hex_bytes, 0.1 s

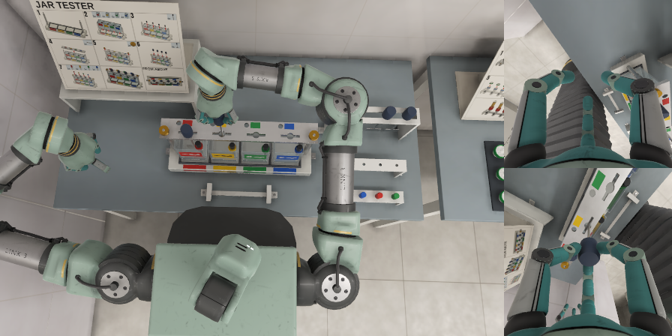R -86 919 373, -1 100 -1, -2 -1 -100, 28, tips 0 -20 146, 20 12 146, -19 12 146. L -430 983 262, 1 100 0, 4 0 100, 47, tips 0 31 147, 27 -16 147, -27 -16 147. Base. Camera 1283, 0 97 24, 100 0 0

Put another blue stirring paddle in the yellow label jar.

7FD7F98E7800800800E8F800800800800800800800800800800800800800800800AB0800800800800800800800800800800800800
